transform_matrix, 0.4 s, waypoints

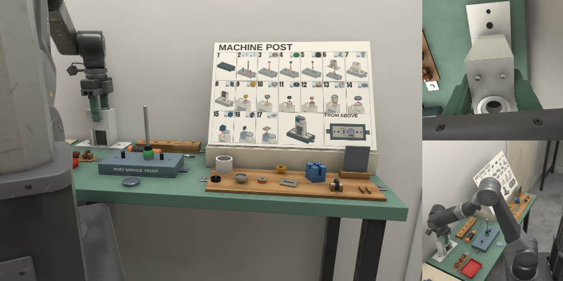R 534 -157 102, 0 0 -100, 82 -57 0, 44. Camera -490 -96 303, 88 -39 -28, -40 -91 -1
matrix: 0.571 0.821 0.000 0.534 0.821 -0.571 -0.001 -0.157 -0.001 0.000 -1.000 0.102; gripper: 0.044

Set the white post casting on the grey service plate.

matrix: 0.571 0.821 0.000 0.518 0.821 -0.571 -0.001 -0.163 -0.001 0.000 -1.000 0.205; gripper: 0.034
